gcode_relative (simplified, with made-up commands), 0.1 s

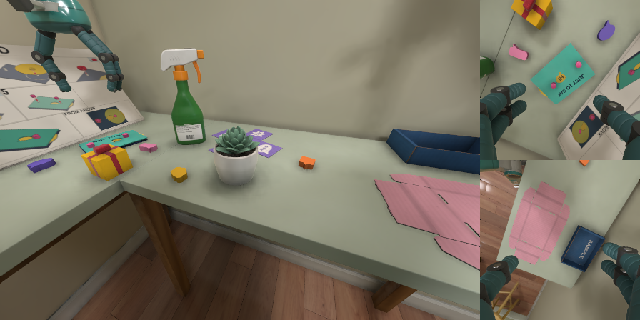R 364 -376 305, 0 0 -100, 100 3 0, 100, tips 0 -59 146, 12 58 146, -12 58 147. L 590 276 145, 0 0 -100, -4 100 0, 80, tips 0 49 146, 12 -48 147, -12 -48 147. Base. Head -6 31. Camera 184 -9 185, 85 -8 -52, -10 -100 0

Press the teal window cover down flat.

T1 G91 G1 X0.0 Y0.0 Z0.0 A0.0 B0.0 C0.0 S100.5
T2 G91 G1 X-0.3 Y-0.2 Z0.6 A0.0 B0.0 C0.0 S80.6
